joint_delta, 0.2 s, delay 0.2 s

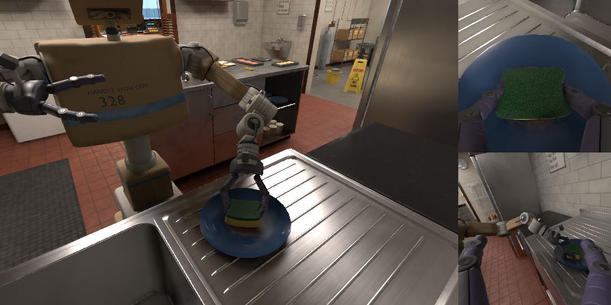R joints 56 82 -46 144 -12 11 -158, 324 -130 1214, 34 94 -7, 89 -35 -30, 126, tips 0 -74 146, 0 74 147. L joints 55 28 -49 87 -55 -28 160, 558 105 928, 54 -51 -67, -69 -73 0, 66, tips 0 41 146, 0 -42 147. Torso joints 506. Camera 895 -185 1369, -69 50 -51, 59 81 0

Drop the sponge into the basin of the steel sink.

R499501499501501500499500 L530421546535414415578487t500497500i500505500
